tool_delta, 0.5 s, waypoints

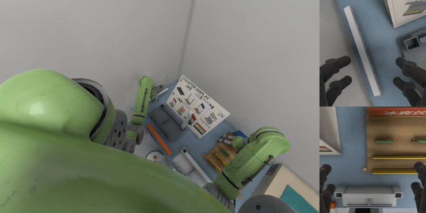R 401 646 87, 0 100 1, 63 1 -78, 126, tips 18 -74 147, 18 74 147, -18 74 147, -18 -74 147. L -46 730 520, 15 94 30, 27 26 -93, 71, tips 19 44 147, 18 -43 147, -18 -43 147, -18 43 147. Base. Camera 845, 0 87 49, 100 0 0

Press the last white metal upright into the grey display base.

R500500500500500500500 L473495552486476467501t500500500i500500500m500500500r500501500 B500500500
